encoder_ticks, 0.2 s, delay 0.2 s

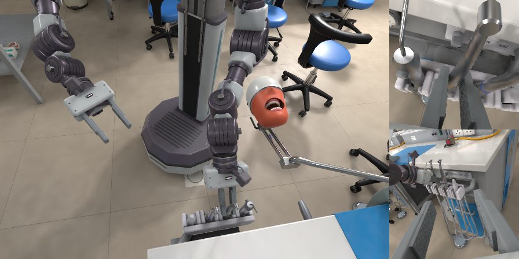R joints 46 14 -83 68 -11 18 -137, 521 173 906, 17 95 -26, 99 -17 0, 55. L joints -2 14 9 80 20 -40 22, 484 504 764, 53 52 -67, 70 -71 0, 16. Torso joints 833. Camera 671 483 1364, -49 -29 -82, -58 82 5
2572,2209,1103,2826,1918,2252,484,55,2023,2205,2148,2963,2278,1593,2302,16,833

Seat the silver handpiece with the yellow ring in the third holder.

2572,2208,1103,2826,1918,2252,484,55,2023,2205,2148,2962,2277,1592,2302,33,833
